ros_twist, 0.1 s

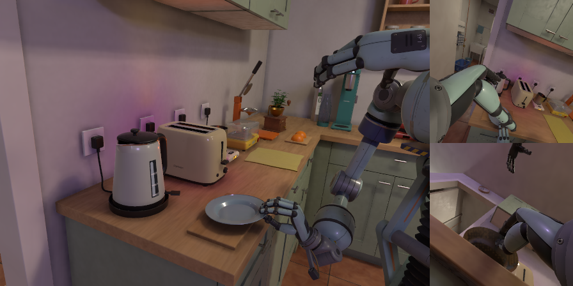R 506 -179 48, 82 -56 8, 4 19 98, 0, tips 17 39 122, 21 53 125, 5 51 124, -12 50 121. L 478 18 430, -25 -79 -56, -92 38 -13, 96, tips 15 12 123, 21 -106 124, 4 -106 125, -13 -107 122. Camera 870 424 446, -31 -91 -29, -95 31 6

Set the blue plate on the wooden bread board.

right_twist: {linear: {x: 0.002, y: 0.005, z: -0.038}, angular: {x: 0.00, y: 0.00, z: 0.00}}
right_gripper: {position: 0.000}
right_thumb: {thumb_x: 0.000, thumb_y: 0.000, thumb_z: 0.000}
right_index: {index_x: 0.000, index_y: 0.000, index_z: 0.000}
right_middle: {middle_x: 0.000, middle_y: 0.000, middle_z: 0.000}
right_ring: {ring_x: 0.000, ring_y: 0.000, ring_z: 0.000}
left_twist: {linear: {x: 0.000, y: 0.000, z: 0.000}, angular: {x: 0.00, y: 0.00, z: 0.00}}
left_gripper: {position: 0.096}
left_thumb: {thumb_x: 0.000, thumb_y: 0.000, thumb_z: 0.000}
left_index: {index_x: 0.000, index_y: 0.000, index_z: 0.000}
left_middle: {middle_x: 0.000, middle_y: 0.000, middle_z: 0.000}
left_ring: {ring_x: 0.000, ring_y: 0.000, ring_z: 0.000}
